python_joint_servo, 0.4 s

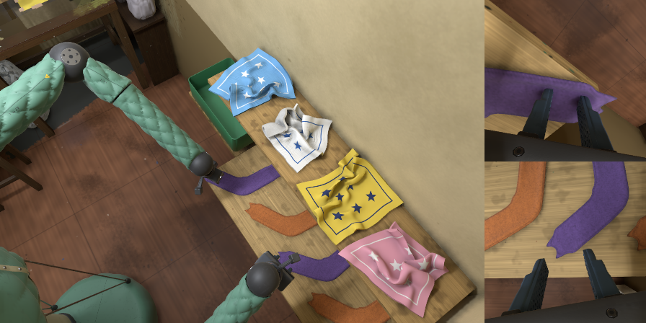R joints 23 18 -3 108 22 -100 1, 819 -327 924, 46 8 -88, 17 -98 0, 44. L joints 93 27 -126 94 75 -56 101, 813 112 797, 19 9 -98, -44 90 -1, 31. Torso joints 741. Base. Camera 624 -423 2079, 23 37 -90, 83 -55 -2
right.servo_j([0.400, 0.311, -0.058, 1.882, 0.392, -1.746, 0.011])
right.gripper.move(0.044)
left.servo_j([1.616, 0.464, -2.195, 1.643, 1.305, -0.983, 1.771])
left.gripper.move(0.031)
torso.move(0.741)
base.move(0.000, 0.000, 0.000)

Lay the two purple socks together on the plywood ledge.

left.servo_j([1.617, 0.464, -2.195, 1.643, 1.306, -0.985, 1.773])
left.gripper.move(0.028)
